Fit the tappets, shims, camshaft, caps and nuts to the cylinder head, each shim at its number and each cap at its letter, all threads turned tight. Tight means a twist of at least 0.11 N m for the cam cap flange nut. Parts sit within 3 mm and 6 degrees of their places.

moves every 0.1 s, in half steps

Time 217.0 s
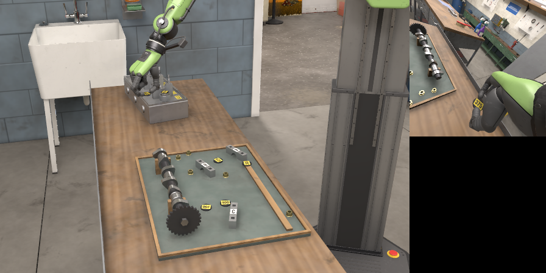C526 R450632603500600500429500430014t517527607i517565608m507545562r490542556e512533652

B476502427
B479502435
B482501444
B485501455
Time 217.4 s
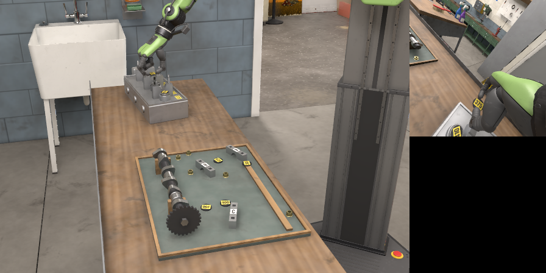C526 R451632653500600500416500446014t517527607i517565608m507545562r490542556e520533686

R499500492 B489501466
B493501478
R500500494
R500498494
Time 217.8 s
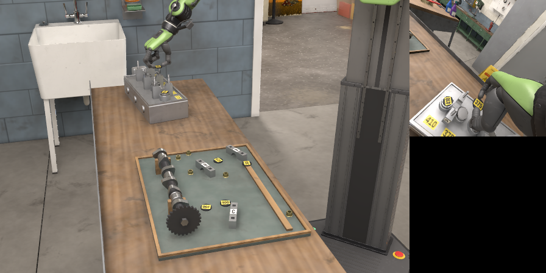C526 R454632674500600499411500454014t517527607i517565608m507545562r490542556e525533698

hold
hold
R502500501
hold
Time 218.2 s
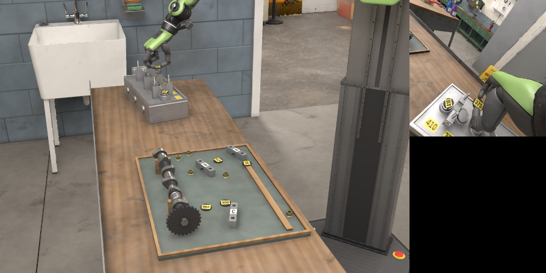C526 R454632672500600500411500454014t517527607i517565608m507545562r490542556e524532697

hold
hold
hold
R501498498
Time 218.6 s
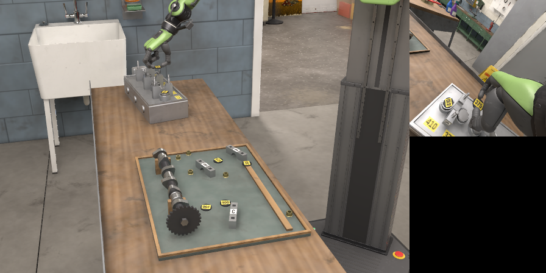C526 R454632672500600500411500454014t517527607i517565608m507545562r490542556e524533697

R504496501498498496500
R504494501497496492500
hold
R501498498
